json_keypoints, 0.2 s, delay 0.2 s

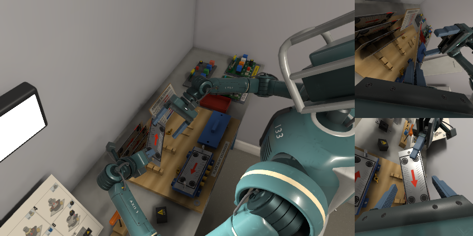R 493 44 216, 22 75 -62, 60 40 69, 91. L 477 151 189, 7 -89 -44, -59 -40 70, 3. Base. Camera 69 565 946, 41 -57 -71, -80 -60 2
{"right": {"points": [466.9, -46.3, 290.4, 459.6, 22.0, 177.3, 526.8, 65.9, 254.2]}, "left": {"points": [467.9, 258.5, 242.5, 470.0, 146.9, 197.2, 483.7, 156.1, 181.1]}, "base": [0.0, 0.0, 0.000]}

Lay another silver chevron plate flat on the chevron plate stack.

{"right": {"points": [466.3, -45.7, 289.7, 458.9, 22.5, 176.6, 526.3, 66.4, 253.3]}, "left": {"points": [465.4, 259.9, 242.6, 469.3, 148.2, 197.7, 480.7, 156.2, 183.3]}, "base": [-0.1, 0.1, 0.000]}
